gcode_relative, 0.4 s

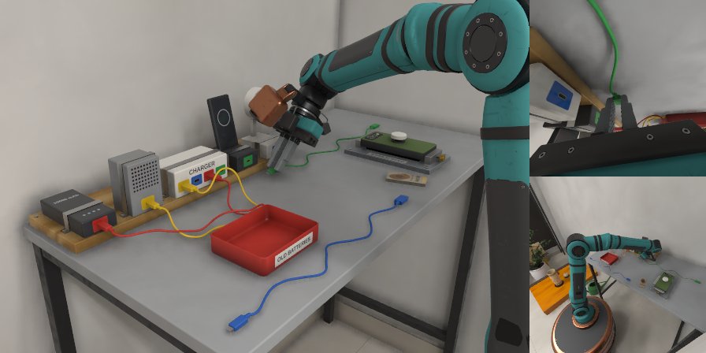R 654 -301 28, 20 56 -80, -98 16 -13, 12. Camera 131 576 431, 49 -78 -39, -85 -53 0

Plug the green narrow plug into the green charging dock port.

G91 G1 X0.3 Y5.2 Z23.4 A0.5 B1.7 C-22.1 S0.0
